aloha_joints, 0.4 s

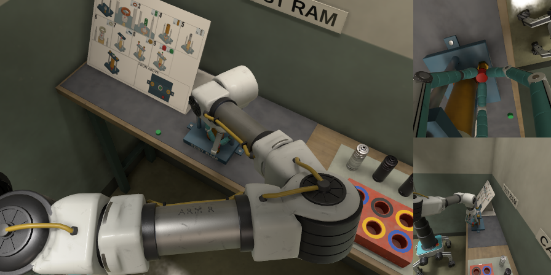R joints 106 74 -124 122 84 -60 -71, 492 -341 63, 13 16 -98, -49 87 8, 15, tips 0 -15 199, 12 7 199, -12 7 199. Torso joints 427. Base. Camera -74 -487 938, 54 17 -82, 29 -96 0
[1.842, 1.290, -2.166, 2.125, 1.459, -1.039, -1.244, 0.09, 0.000, -0.015, 0.199, 0.012, 0.007, 0.199, -0.012, 0.007, 0.199, 0.427, 0.000, 0.000, 0.000]

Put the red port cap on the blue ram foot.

[1.831, 1.286, -2.168, 2.126, 1.445, -1.030, -1.236, 0.00, 0.000, -0.010, 0.198, 0.006, 0.003, 0.197, -0.006, 0.004, 0.197, 0.427, 0.000, 0.000, 0.000]
